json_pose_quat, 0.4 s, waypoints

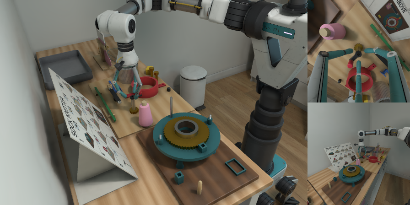R 527 -312 101, 0 0 -100, 18 -98 0, 40, tips 0 -26 200, 23 13 199, -23 13 200. Base. Camera 863 452 648, -41 -70 -58, -85 53 -5
{"arm": {"position": [0.527, -0.312, 0.101], "rotation": [0.001, 0.996, 0.093, 0.000], "gripper": 0.040, "thumb": [0.000, -0.026, 0.200], "index": [0.023, 0.013, 0.199], "middle": [-0.023, 0.013, 0.200]}, "base": [0.000, 0.000, 0.000]}

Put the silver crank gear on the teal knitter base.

{"arm": {"position": [0.527, -0.312, 0.056], "rotation": [0.000, 0.996, 0.088, 0.000], "thumb": [0.000, -0.027, 0.199], "middle": [-0.022, 0.014, 0.200]}}
